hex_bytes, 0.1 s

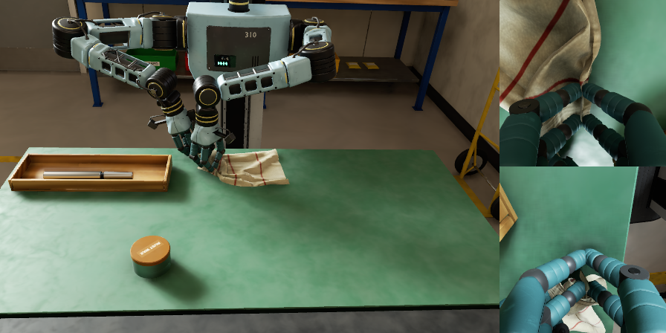R -141 682 1098, 34 94 2, 6 -4 100, 0, tips 18 -2 131, 19 6 133, -19 11 131, -19 -3 131. L -92 683 1027, 0 100 -1, -60 -1 -80, 0, tips 19 6 131, 19 -8 131, -19 -7 131, -19 7 131. Base. Camera 706, 2 56 83, 100 -4 0

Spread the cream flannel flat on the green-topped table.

800800800800800800FEA80080080080080080080080080080080080082784380A7D282B75FFFF800800800800800800800800800800800800800800800
